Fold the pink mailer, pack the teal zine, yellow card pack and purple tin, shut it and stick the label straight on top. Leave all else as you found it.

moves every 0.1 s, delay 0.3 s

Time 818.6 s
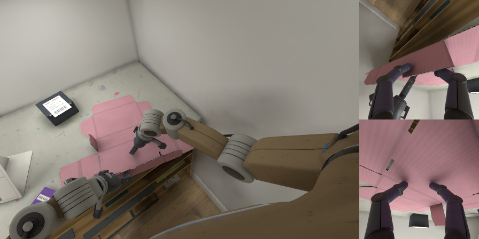C552 R457657344462590522456503410046t500467646i500530647e537597299 L448649308505585552400503505037t500530645i500476645e414604220 E473552

Ri500516503 L476500490501499504500t500498500i500501500
L475500489502499504500t500501500i500502500
Ri500516503 L475501489504499503500
L477498490506499503500
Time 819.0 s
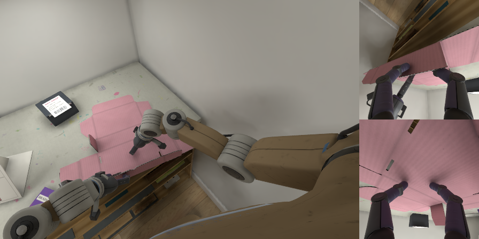C552 R456657344462590522456503410047t500467646i500531647e536597299 L443649306504585553400501505039t500527646i500471646e413604218 E473552

L482481496507496500500t500505501i500498500
L485466505507492496500i500497500
L484469520504489495500t500503500
Ri500517503 L481481535500488495500
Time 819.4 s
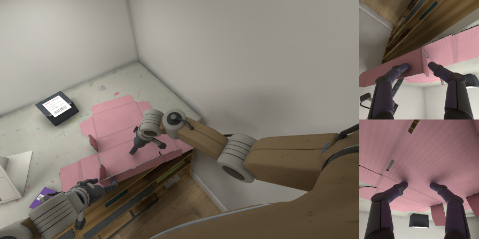C552 R457658344462590522455503411047t500467646i500531646e537597299 L434648302499581558400496504041t500528646i500470647e403601211 E473552

L480492542496489495500i500501500
L480498542493489495500
L480500542492489496500
Ri500517504 L481500543493490496500
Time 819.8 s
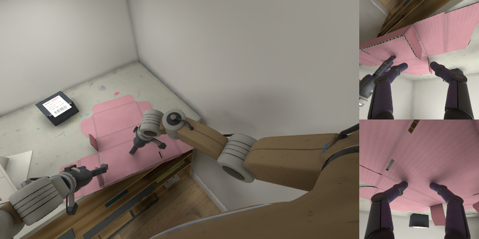C552 R457658344462590522455503411047t500467646i500531646e537597299 L426638312496579561401504488048t500532646i500467647e408602215 E473552

L481500542495490496500
L481500540497490497500
L488499523499493499500
L495498508
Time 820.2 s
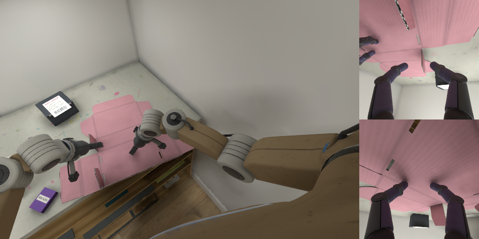C552 R457658344462590522455503411048t500467646i500532646e537597298 L418639331494586551404509473048t500532646i500468647e413597235 E473552

hold
hold
Ri500518504
hold
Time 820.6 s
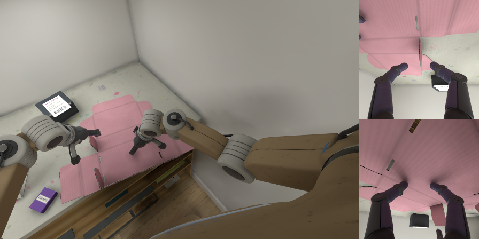C552 R457658344462590522455503411048t500467646i500532646e537597298 L414639339492587549407511465048t500532646i500468647e413590246 E473552

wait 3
L498509506t500495500i500506500
L496519512500499499500
L496521513t500495500i500506500
L497517510t500495500i500506500
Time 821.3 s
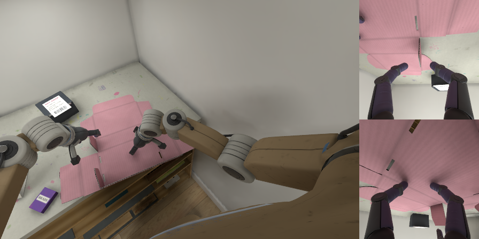C552 R457658344462590522455503411048t500467646i500532646e537597298 L414639339491587549407510465048t500532646i500468647e413590246 E473552

L499509505t500495500i500506500
Ri500519504 L500502501t500495500i500506500
Lt500495500i500506500
Ri500519503 Lt500496500i500506500
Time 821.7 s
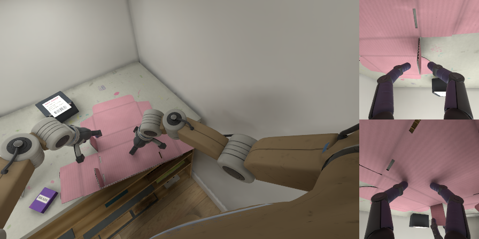C552 R457658344462590522455503411048t500467646i500532646e537597298 L412647344492587548407511464034t500526646i500475647e413586250 E473552

Lt500496500i500506500
Lt500496500i500506500
Lt500496500i500506499
Lt500495500i500506499
